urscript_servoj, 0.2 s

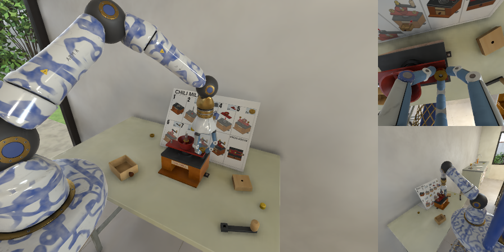R joints -4 48 -40 93 37 53 77, 524 -201 130, 0 0 -100, -60 -80 0, 22, tips 0 -20 147, 17 10 147, -14 8 147. Torso joints 587. Base. Camera 7 -428 530, 77 43 -47, 50 -86 3
servoj([-0.0708, 0.8322, -0.7010, 1.6310, 0.6433, 0.9181, 1.3443])
rq_move(216)
set_thumb([0.000, -0.020, 0.147])
set_index([0.017, 0.010, 0.147])
set_middle([-0.014, 0.008, 0.147])
set_torso([0.587])
set_base([0.000, 0.000, 0.0000])

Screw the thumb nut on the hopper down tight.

servoj([-0.0725, 0.8316, -0.7024, 1.6331, 0.6437, 0.9172, 1.3474])
rq_move(245)
set_thumb([0.000, -0.005, 0.140])
set_index([-0.001, -0.002, 0.136])
set_middle([0.005, -0.003, 0.136])
set_base([0.000, 0.000, 0.0002])
